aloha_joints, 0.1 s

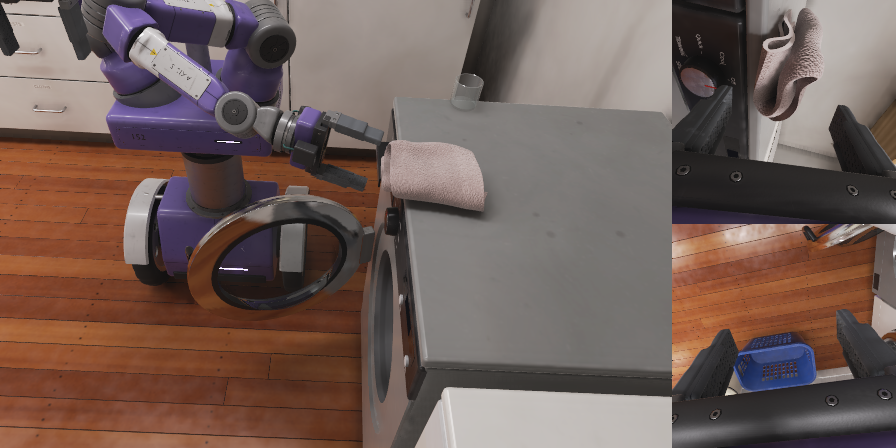R joints -31 16 -2 78 -17 95 28, 402 -88 1039, 0 0 -100, 0 100 0, 94. L joints -60 84 -91 125 -56 16 45, 437 391 888, 25 96 -16, 4 15 99, 93. Torso joints 21. Camera 1048 329 1383, -68 2 -73, -2 100 5
[-1.040, 1.468, -1.588, 2.174, -0.986, 0.287, 0.793, 0.99, -0.536, 0.288, -0.044, 1.361, -0.296, 1.660, 0.492, 1.00, 0.021]

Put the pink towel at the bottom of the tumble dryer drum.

[-0.965, 1.583, -1.708, 2.199, -1.044, 0.046, 0.865, 0.99, -0.536, 0.288, -0.043, 1.360, -0.296, 1.660, 0.493, 1.00, 0.021]
